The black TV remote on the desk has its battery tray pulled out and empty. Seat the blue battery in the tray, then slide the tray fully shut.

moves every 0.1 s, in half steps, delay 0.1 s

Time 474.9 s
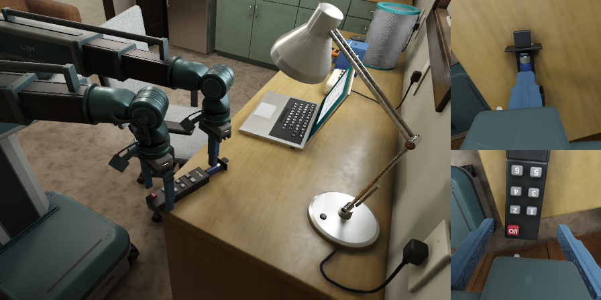C539 R465631365500600501569501428080e440568365 L496631397500600501569501428000e470568407

R495496503 L428496586
R495496503 L464496578
R497498504 L536498544500498500500
R497498504500498500500 L598498509
L624498482
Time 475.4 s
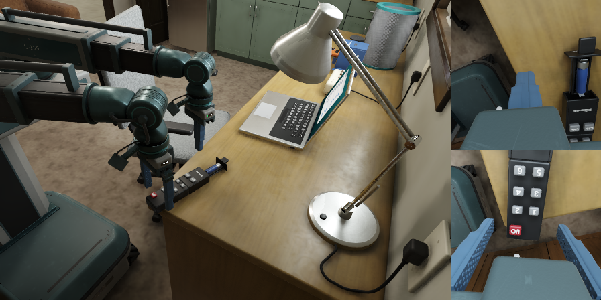C539 R464630366500600501570501428080e439568366 L491630413500600500570500429000e469568419

L611498475
L565496480
L522496492
R498496502
hold
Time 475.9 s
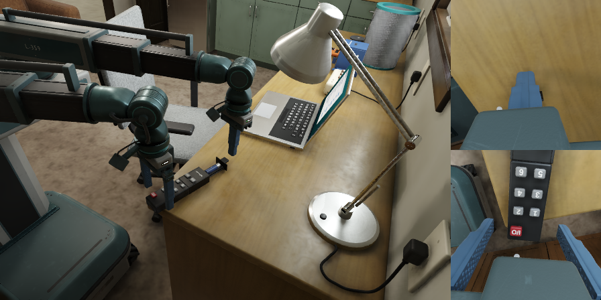C539 R464631366500600501570501429080e439568366 L510631409499600500570501429000e485568415

hold
hold
R498500500 L498500500
R498512500e500514498 L498512500e500514500
R498522500e500526498 L498522500e500526500
R498522500e500526498 L498522500e500526500
